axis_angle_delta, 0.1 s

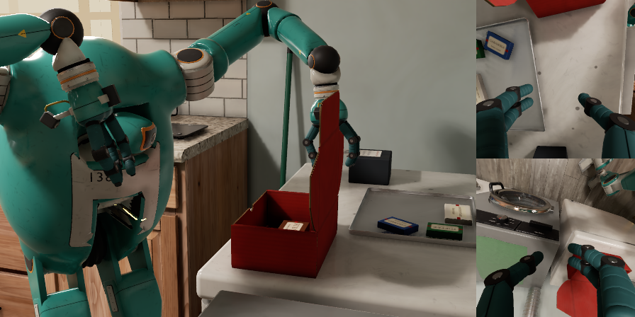R 399 -115 206, 24 26 -94, -80 59 -4, 37, tips 0 -28 145, 12 27 146, -12 27 146. L 283 478 119, 15 1 -99, -89 -43 -14, 70, tips 0 44 146, 12 -43 147, -12 -43 147. Base. Camera 1234 -485 435, -79 57 -23, 59 81 -1

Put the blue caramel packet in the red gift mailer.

right position: 0.0 0.0 0.0; gripper: 3.7; thumb: 0.0 0.0 0.0; index: 0.0 0.0 0.0; middle: 0.0 0.0 0.0
left position: 1.6 2.0 -0.3; rotation: 0.31 -0.49 0.81 9.8; gripper: 7.0; thumb: 0.0 0.0 0.0; middle: 0.0 0.0 0.0
base: 0.0 0.0 0.0
